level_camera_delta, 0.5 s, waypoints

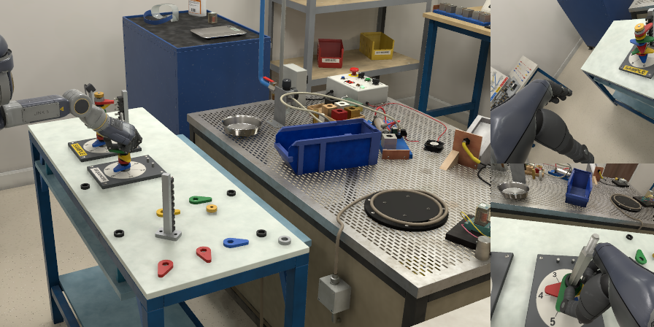R -347 808 1867, -5 91 40, 99 0 13, 11, tips 18 28 106, 18 64 108, 6 44 67, -10 41 60, -21 40 54. L -728 544 1794, 0 100 0, 5 0 -100, 96, tips 15 12 123, 21 -106 124, 4 -106 125, -13 -107 122, -28 -104 102. Base. Camera 886, 1 41 91, 100 -2 0

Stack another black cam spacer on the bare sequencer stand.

R502495488500500500504t500496500i500503500m500500500r500500500l500500500 L500500500 B500500500
